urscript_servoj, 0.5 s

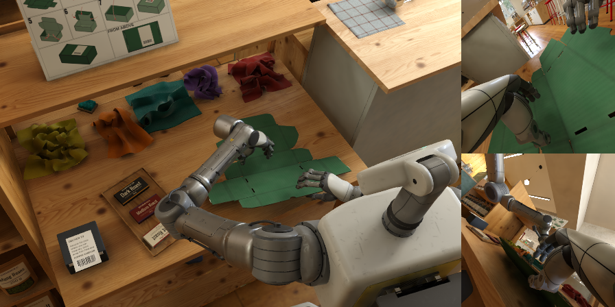R joints -8 34 -46 116 -22 2 38, 432 -40 95, 49 59 -64, 41 49 77, 39, tips 14 23 134, 25 79 135, 6 79 135, -11 79 131. L joints 43 33 -50 93 71 -61 -31, 623 60 49, 1 0 -100, -15 99 0, 77, tips 11 -5 134, 25 -98 136, 6 -98 135, -11 -99 131. Torso joints 802. Base. Camera -277 500 1433, 55 -21 -81, -29 -95 5
servoj([-0.1456, 0.5911, -0.7962, 2.0269, -0.3788, 0.0431, 0.6683]) # right
rq_move(159) # right
set_thumb([0.014, 0.023, 0.134]) # right
set_index([0.025, 0.079, 0.135]) # right
set_middle([0.006, 0.079, 0.135]) # right
set_ring([-0.011, 0.079, 0.131]) # right
servoj([0.7462, 0.5696, -0.8800, 1.6159, 1.2405, -1.0713, -0.5419]) # left
rq_move(66) # left
set_thumb([0.011, -0.005, 0.134]) # left
set_index([0.025, -0.098, 0.136]) # left
set_middle([0.006, -0.098, 0.135]) # left
set_ring([-0.011, -0.099, 0.131]) # left
set_torso([0.802])
set_base([0.000, 0.000, 0.0000])

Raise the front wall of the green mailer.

servoj([-0.1774, 0.5611, -0.7861, 1.9646, -0.3801, 0.1056, 0.6325]) # right
rq_move(158) # right
set_ring([-0.011, 0.080, 0.131]) # right
servoj([0.6208, 0.6193, -0.9146, 1.8532, 1.0963, -1.0668, -0.3850]) # left
rq_move(60) # left
set_thumb([0.011, -0.003, 0.134]) # left
set_index([0.025, -0.099, 0.136]) # left
set_middle([0.006, -0.099, 0.135]) # left
set_base([0.000, 0.000, -0.0002])
